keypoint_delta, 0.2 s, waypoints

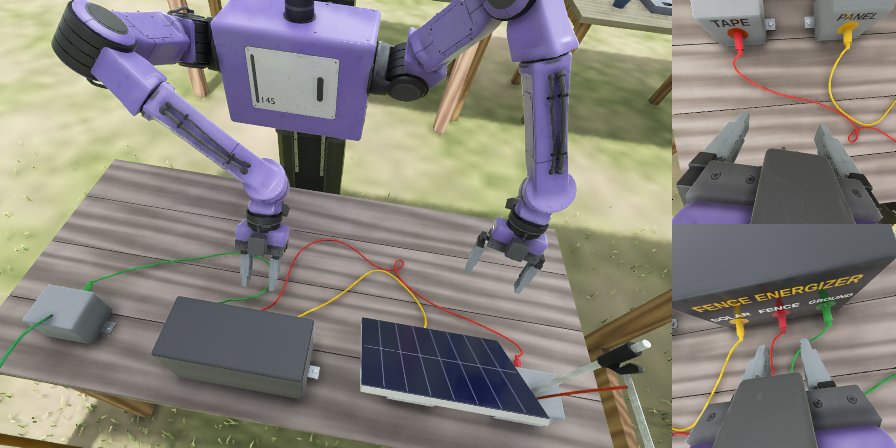R -115 665 342, -8 84 -54, -99 0 15, 45. L 376 644 358, -14 94 -32, -92 0 40, 94. Base. Camera 772, 5 80 60, 100 -6 0

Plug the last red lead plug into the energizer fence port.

R507470537537500494459500508 L500500500500500500500499500 B500500500
